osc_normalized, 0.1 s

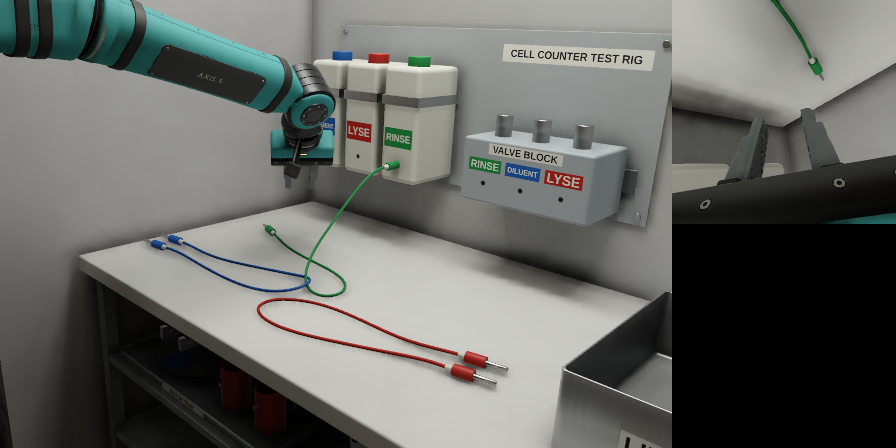R 751 241 132, 28 56 -78, -90 44 -1, 34. Camera 167 -813 421, 51 81 -30, 85 -53 3

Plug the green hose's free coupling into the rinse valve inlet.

[-0.027, 0.054, -0.043, -0.034, 0.016, 0.101, 0.38]
